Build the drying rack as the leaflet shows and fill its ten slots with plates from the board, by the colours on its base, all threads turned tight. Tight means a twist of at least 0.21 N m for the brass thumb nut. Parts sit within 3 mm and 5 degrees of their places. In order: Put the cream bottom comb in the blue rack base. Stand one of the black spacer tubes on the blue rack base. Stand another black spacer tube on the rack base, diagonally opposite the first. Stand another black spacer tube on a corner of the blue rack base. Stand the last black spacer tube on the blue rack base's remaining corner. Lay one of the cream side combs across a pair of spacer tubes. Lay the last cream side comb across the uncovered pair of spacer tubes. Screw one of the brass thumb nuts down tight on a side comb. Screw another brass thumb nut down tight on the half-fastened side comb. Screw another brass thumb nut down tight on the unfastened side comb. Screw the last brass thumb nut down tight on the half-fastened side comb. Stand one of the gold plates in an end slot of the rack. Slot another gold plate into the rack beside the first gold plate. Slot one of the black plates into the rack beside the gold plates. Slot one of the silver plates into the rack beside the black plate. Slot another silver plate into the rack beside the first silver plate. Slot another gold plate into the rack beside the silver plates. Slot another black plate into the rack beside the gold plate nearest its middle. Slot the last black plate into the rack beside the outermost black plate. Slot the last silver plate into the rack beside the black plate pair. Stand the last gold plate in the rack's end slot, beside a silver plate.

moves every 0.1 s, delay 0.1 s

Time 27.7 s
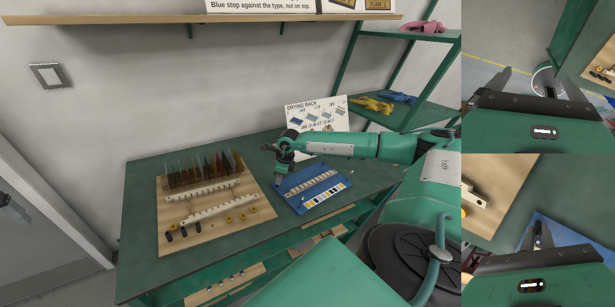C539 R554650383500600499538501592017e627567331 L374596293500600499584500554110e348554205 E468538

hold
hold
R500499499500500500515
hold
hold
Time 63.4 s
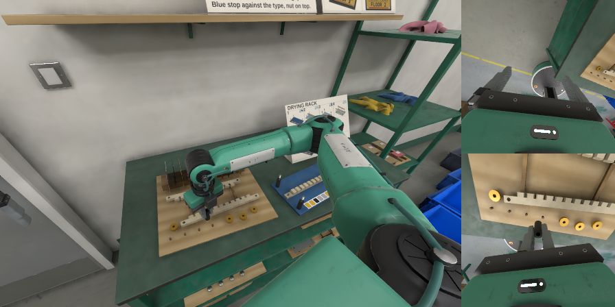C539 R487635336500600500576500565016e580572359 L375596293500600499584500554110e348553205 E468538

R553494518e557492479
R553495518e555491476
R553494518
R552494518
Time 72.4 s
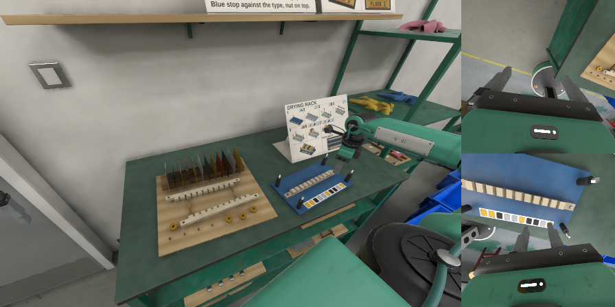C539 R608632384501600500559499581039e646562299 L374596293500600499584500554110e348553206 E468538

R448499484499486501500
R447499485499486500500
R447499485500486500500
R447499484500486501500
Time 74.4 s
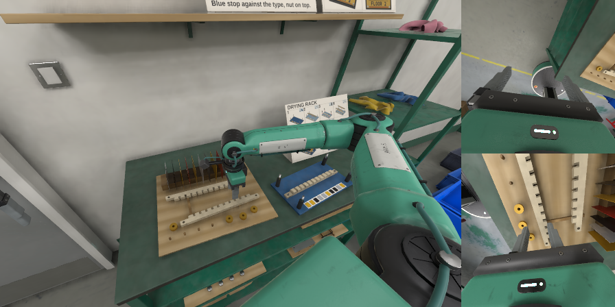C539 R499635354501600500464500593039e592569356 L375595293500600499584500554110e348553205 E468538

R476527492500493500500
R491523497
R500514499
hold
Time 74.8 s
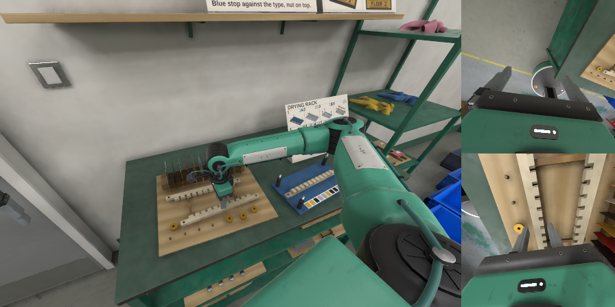C539 R492645352501600500459500591039e584573358 L375595293500600499584500554110e348553205 E468538

hold
hold
hold
hold
R502499500
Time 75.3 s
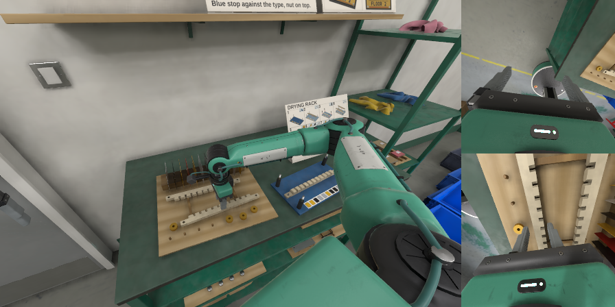C539 R492645352501600500459500591039e584573358 L375595293500600499584500554110e348553205 E468538

hold
hold
R501500499
hold
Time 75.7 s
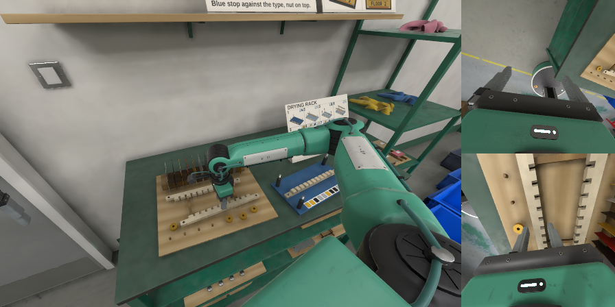C539 R493645352501600500459500591039e584573358 L375595293500600499584500554110e348553205 E468538

hold
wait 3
R501508499
R501517500
R501520500
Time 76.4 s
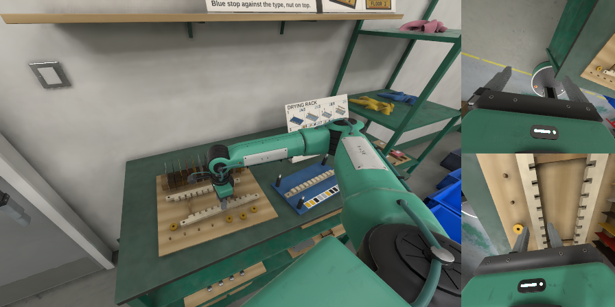C539 R493647352501600500459500591039e584575358 L375595293500600499584500554110e348553205 E468538

R501516500
R501509499
hold
R500499499
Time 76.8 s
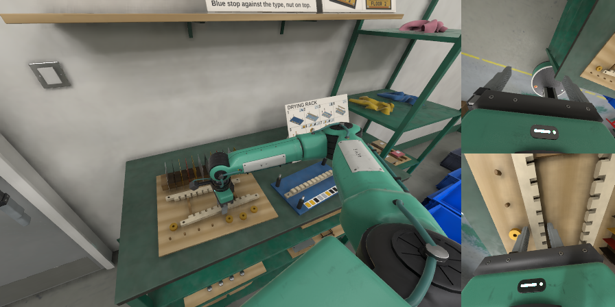C539 R493653352501600500459500591039e584577357 L375595293500600499584500554110e348553205 E468538

R500499499500500501477
hold
R501499499500500500500
hold
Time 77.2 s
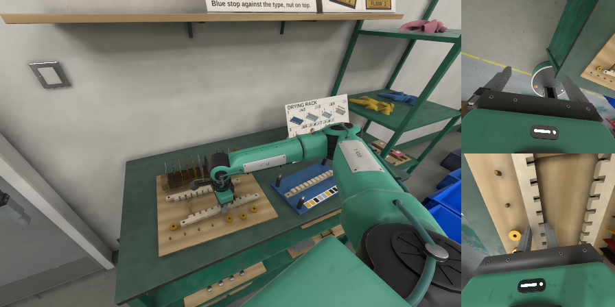C539 R493653352500600500459500591027e584577357 L375595293500600499584500554110e348553205 E468538

hold
hold
R501487500
R504474500
R516465502e517482496
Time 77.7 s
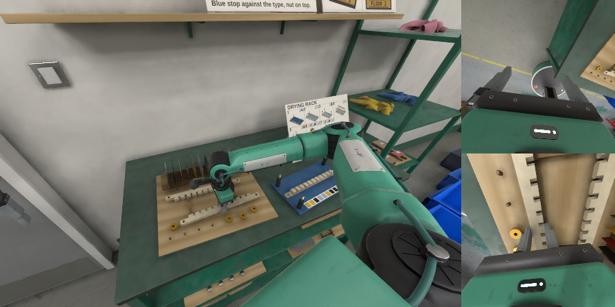C539 R494648352500600500459500591027e585575357 L375595293500600499584500554110e348553205 E468538

R530466504500499500500e530481490
R543471507e541483483
R550479509500499500500
R552486509
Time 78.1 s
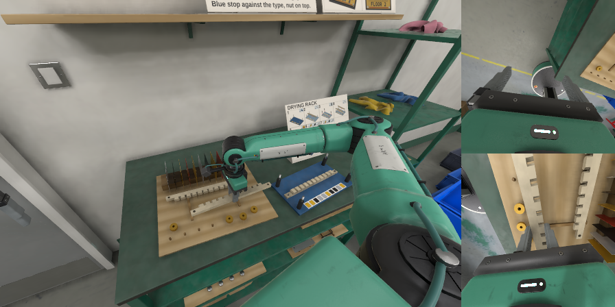C539 R507638355500600500458500591027e597569353 L375595293500600499584500554110e348553205 E468538

R553489510500499499500
R553491509500499499500
R553493509500499499500
R554494509500499500500
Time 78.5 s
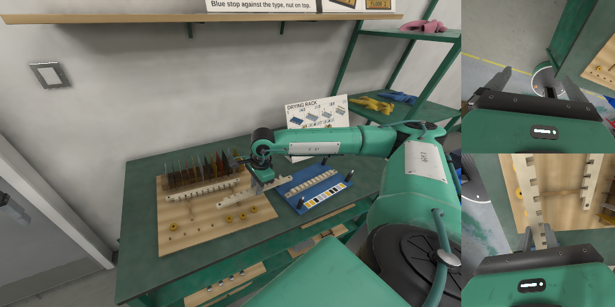C539 R531633360500600500456500590027e621566337 L374595293500600499584500554110e348553205 E468538

R554493510500499500500
R553493510500499500500
R553493509500499499500
R553494509500499499500
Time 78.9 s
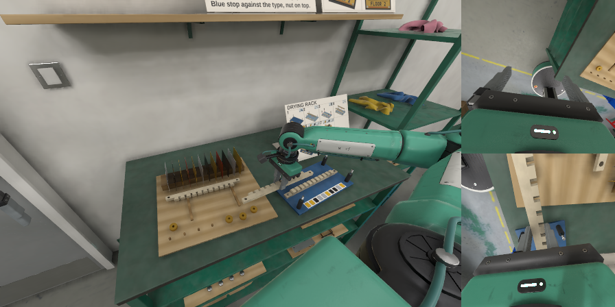C539 R553631364500600500455500589027e635564321 L374595293500600499584500554110e348553205 E468538

R553493510500499499500
R553493509500499500500
R553494509501499500500e517499468
R553495510501499500500e514501471
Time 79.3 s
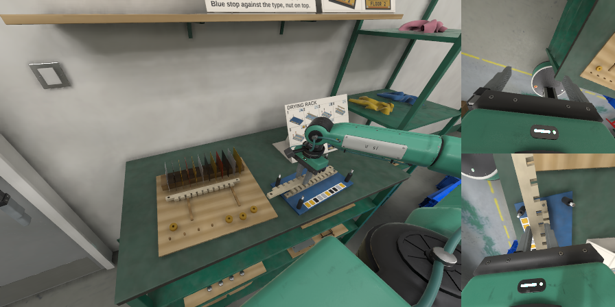C539 R575628369500600500453500588027e644561306 L374595293500600499584500554110e348553206 E468538

R553496510500499499500e511501474
R553499509500499499500e508499479
R549504508e506500483
R535509506500499500500
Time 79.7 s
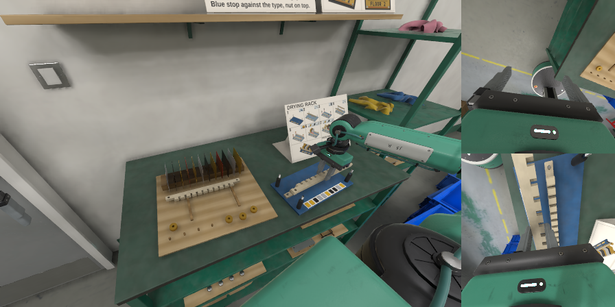C539 R597629373501600500452501588027e648562295 L374596293500600499584500554110e348553206 E468538

R520514503
R509512500
R502507499
hold
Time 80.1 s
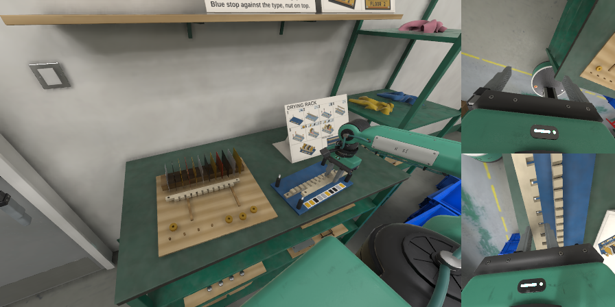C539 R603634374501600499451501587027e648561294 L374596293500600499584500554110e348553206 E468538

hold
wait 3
R498498499
hold
hold
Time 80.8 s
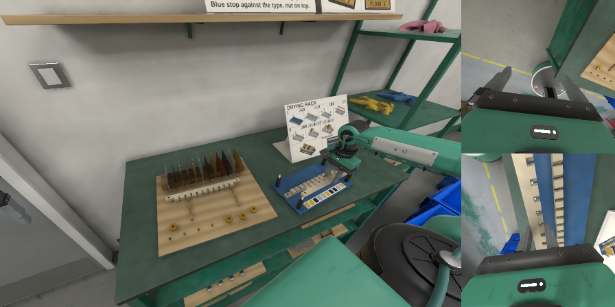C539 R602634374501600499451501587027e648561295 L374596293500600499584500554110e348553206 E468538

hold
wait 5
R500501499
R500503499
R500503499
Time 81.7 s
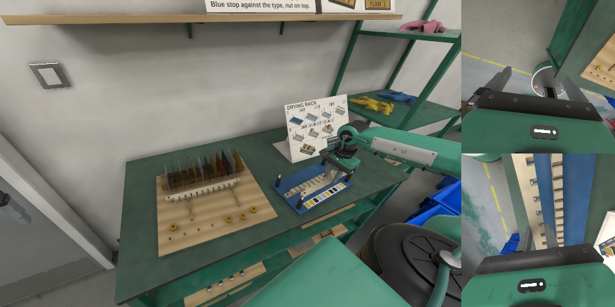C539 R602635374501600499451501587027e648561295 L374596293500600499584500554110e348553206 E468538

R500502499
R499502498
R499503498
R500505499
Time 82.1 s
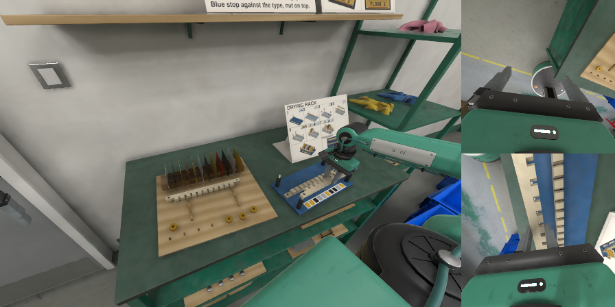C539 R602637374501600499451501587027e648561295 L374596293500600499584500554110e348553206 E468538

R500506499
R500507499
R500507499
R500505499
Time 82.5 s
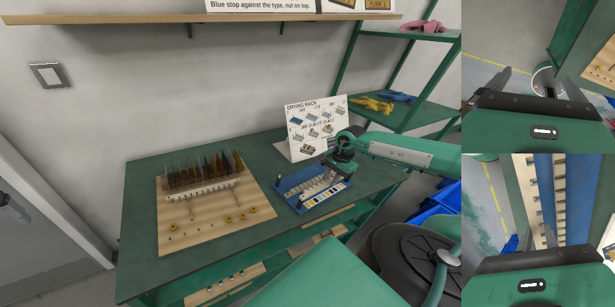C539 R602640374501600499451501587027e647561296 L374596293500600499584500554110e348553206 E468538

R499503499
hold
hold
hold
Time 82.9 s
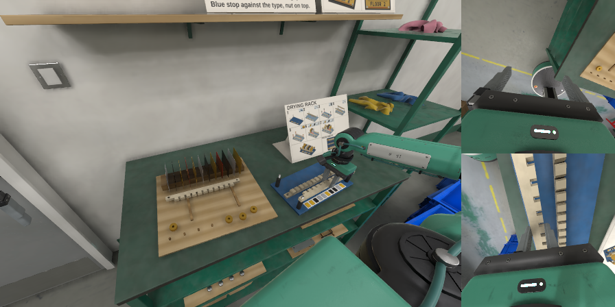C539 R602641374501600499451501587027e647561296 L374596293500600499584500554110e348553206 E468538

R501501499
R501503498
R500504498
R500503498
R500502498
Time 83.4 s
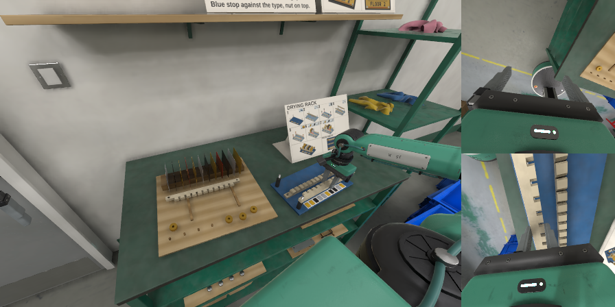C539 R602643374501600500451501587027e647561297 L374596293500600499584500554110e348553206 E468538

hold
hold
R500500498500500500513
hold
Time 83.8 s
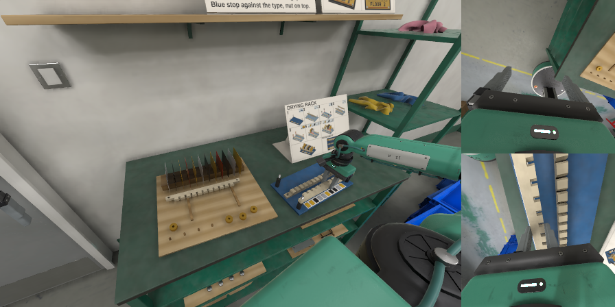C539 R602643374500600500451501587039e647561297 L374596293500600499584500554110e348553206 E468538

hold
hold
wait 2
R498486499
R493474499
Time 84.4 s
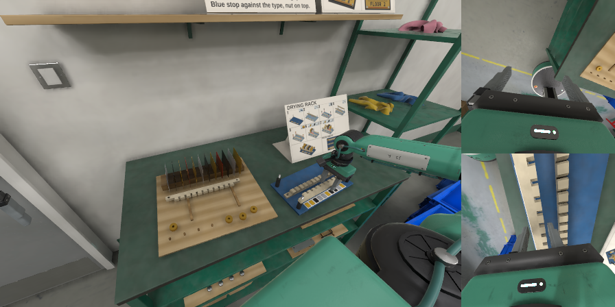C539 R602642374500600499451501587040e647561296 L374596293500600499584500554110e348553206 E468538

R477471499500501500500
R459476499500502500500e494504518
R447484499e490506528
R444490499500502500500e486505534
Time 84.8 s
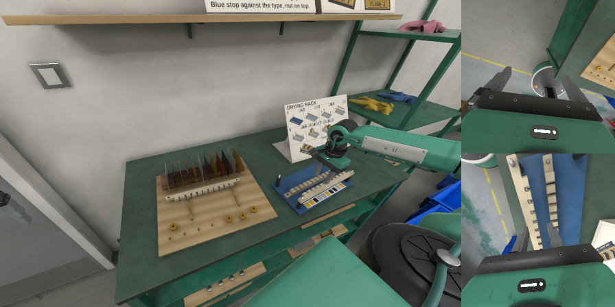C539 R587632374500600500453500588040e645562302 L374595293500600499584500554110e348553206 E468538

R443495499500502500500e482503538
R443497499500502500500e479503540
R443498498500502500500
R442498498500502500500
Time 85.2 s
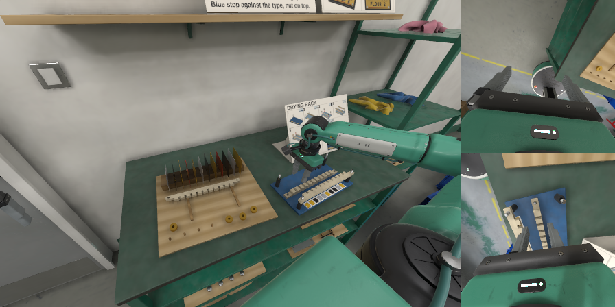C539 R564631374501600500456501590040e637563318 L374596293500600499584500554110e348553206 E468538

R443499499500502500500
R443499499500502501500
R443499499501502501500
R443499499501502500500
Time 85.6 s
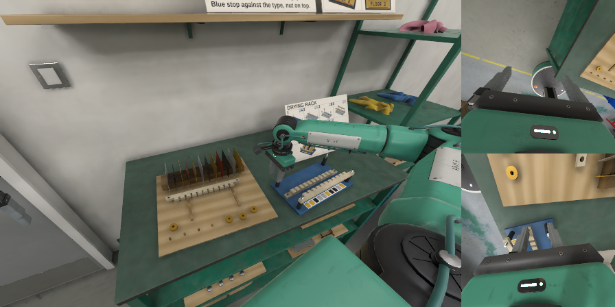C539 R540631373501600500458500591040e624565334 L374596293500600499584500554110e348553205 E468538

R443499499500502500500e456501539
R443499499500502501500
R444498499500502501500
R444499499500502500500
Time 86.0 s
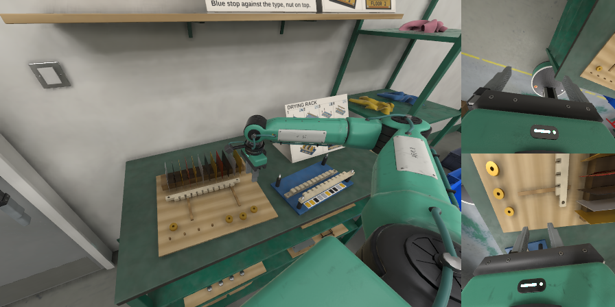C539 R516631373500600500461500592040e606565348 L374595293500600499584500554110e348553205 E468538

R443499499500502500500
R442501499501502501500
R443504499501502501500
R445508499500502501500e446503517
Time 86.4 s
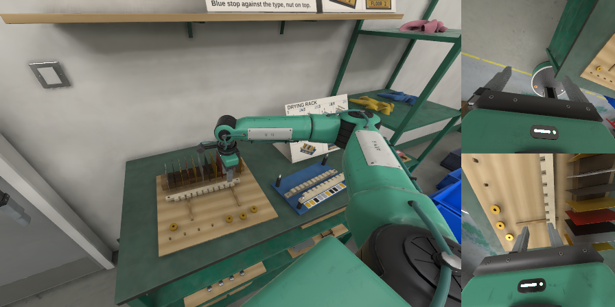C539 R492632373501600500464500593040e584567358 L375595293500600499584500554110e348553205 E468538

R449516499500502500500
R457524500
R474528499
R490525500
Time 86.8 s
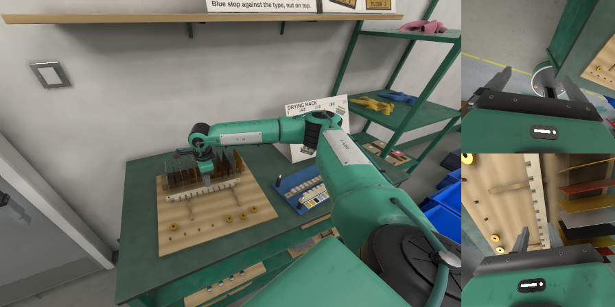C539 R475641373501600500466501594040e566571362 L375596293500600499584500554110e349553205 E468538

R501515500
R502505500
hold
hold
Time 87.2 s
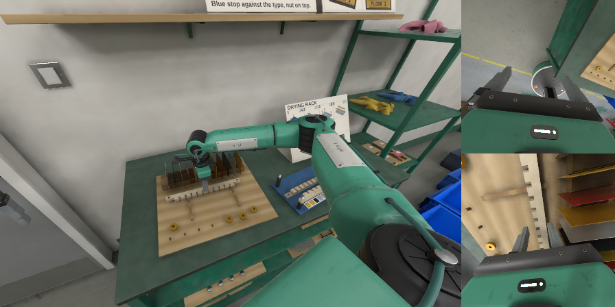C539 R474645373501600500466500594040e565573362 L375595293500600499584500554110e348553205 E468538

hold
hold
R502499499
R503500499
hold
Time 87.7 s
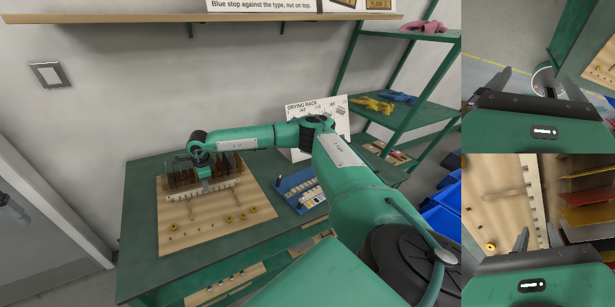C539 R474645373501600500466500594040e566573362 L375595293500600499584500554110e348553205 E468538

hold
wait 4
R500507502
R499516504
R499520503
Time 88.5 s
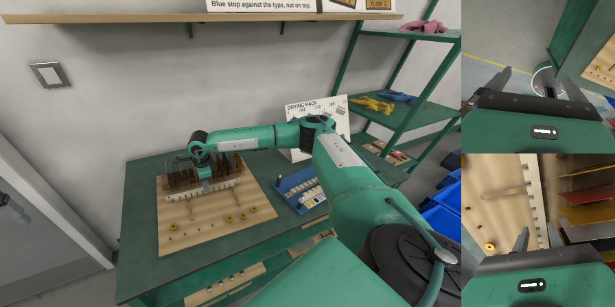C539 R475647374501600500466500594040e565575362 L375595293500600499584500554110e348553205 E468538

R500516501
R501509499
hold
hold
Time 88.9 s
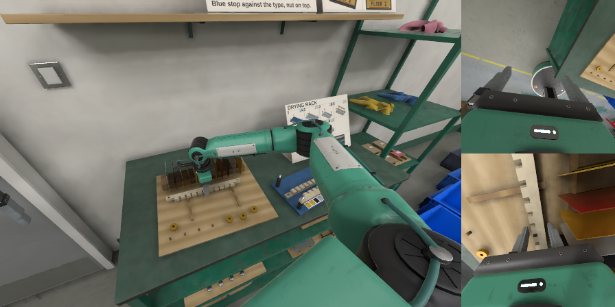C539 R474653374501600500466500594040e564577362 L375595293500600499584500554110e348553205 E468538

R500499499500501501476
hold
R501499500500500500500
hold
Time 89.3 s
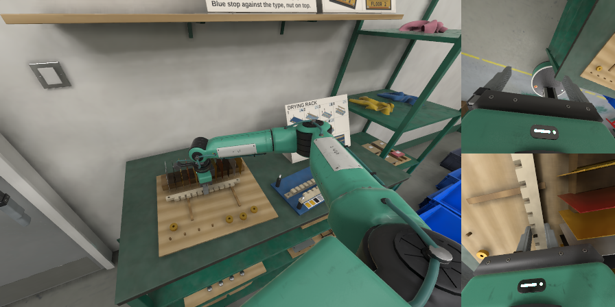C539 R474653374500600500467500594027e565577362 L375595293500600499584500554110e348553205 E468538

hold
hold
R502487499
R506475500
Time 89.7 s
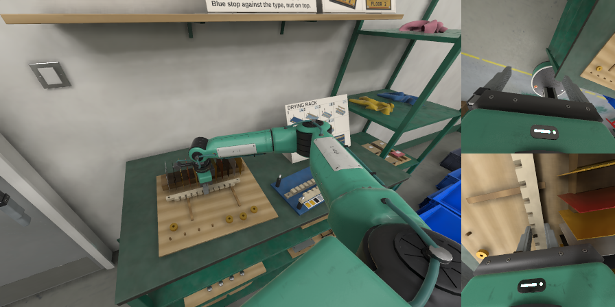C539 R474652374500600500466500594027e565576362 L375595293500600499584500554110e348553205 E468538

R521470504500499500500
R539474508500498500500
R551479510
R554484510500498500500
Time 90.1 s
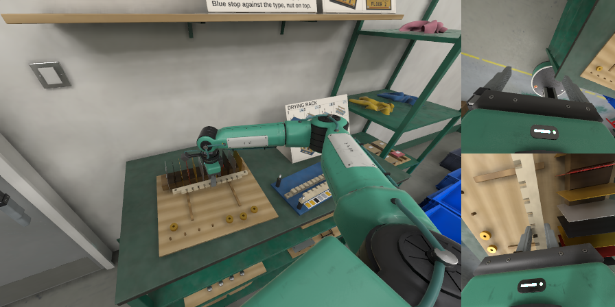C539 R488641377500600500464500593027e579571360 L375595293500600499584500554110e348553205 E468538

R554488511500498500500e544490486
R553490511500498500500
R554490511500498500500
R554491510500497500500
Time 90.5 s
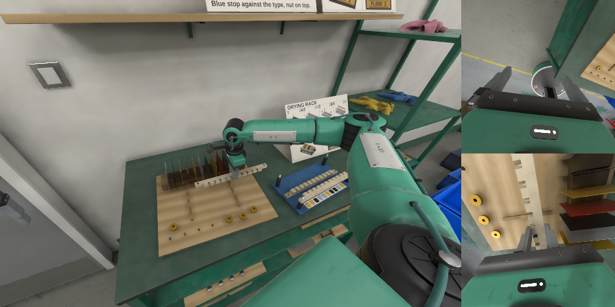C539 R510637382500600500461500592027e598568352 L375595293500600499584500554110e348553205 E468538

R555491511
R555491511500498499500
R554491511500498499500
R554491511500498500500
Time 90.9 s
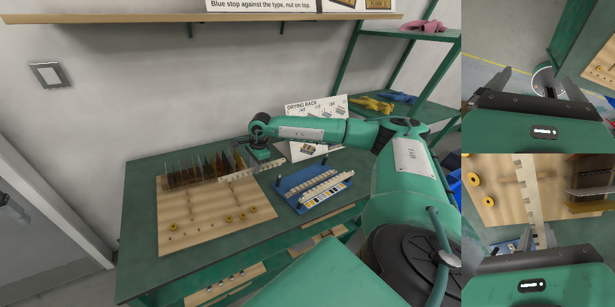C539 R532634387500600500458500591027e614566343 L374595293500600499584500554110e348553205 E468538

R554491511500498500500
R553491511500498500500
R554490511500498499500
R553491511500498499500
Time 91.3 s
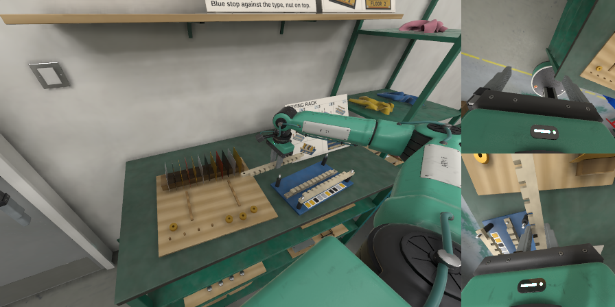C539 R555630393500600500456500590027e626565332 L374595293500600499584500554110e348553205 E468538

R554492511500498500500
R554494511500498500500
R554496511501498500500
R549501509501498499500
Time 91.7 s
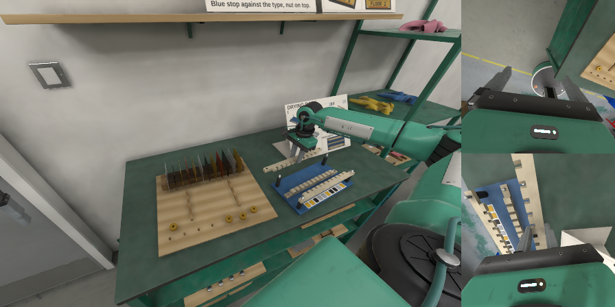C539 R577628398499600500453500588027e633564323 L374595293500600499584500554110e348553205 E468538

R536508506500498499500
R521513504
R508511502
R502506499
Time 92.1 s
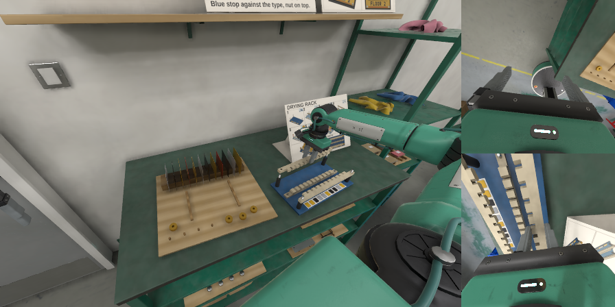C539 R588632400500600500451500587027e635563320 L374595293500600499584500554110e348553205 E468538

R500502498
hold
hold
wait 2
R499498499
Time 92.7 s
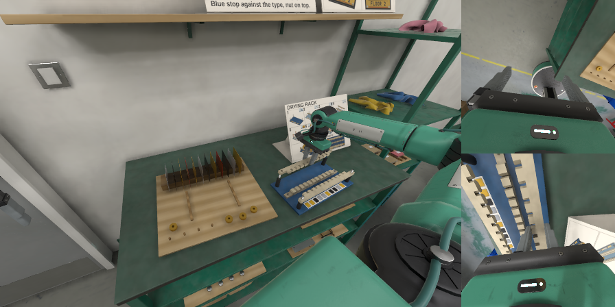C539 R588634400500600500451500587027e635564320 L374595293500600499584500554110e348553205 E468538

R498497499
hold
hold
R499498498
hold
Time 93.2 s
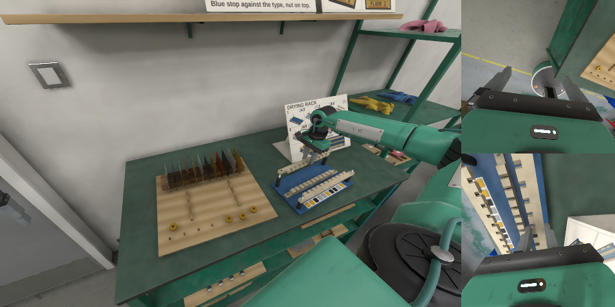C539 R588633400500600500451500587027e635564321 L374595293500600499584500554110e348553205 E468538

hold
hold
R500499499
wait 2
R499501499
R499503499
R500504499
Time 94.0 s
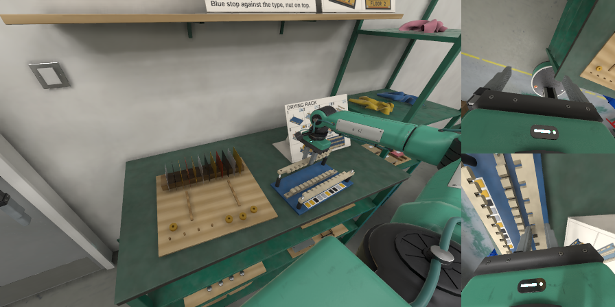C539 R588634400500600500451500587027e635564321 L374595293500600499584500554110e348553205 E468538

R500503499
R500502498
R500503498
R500505499
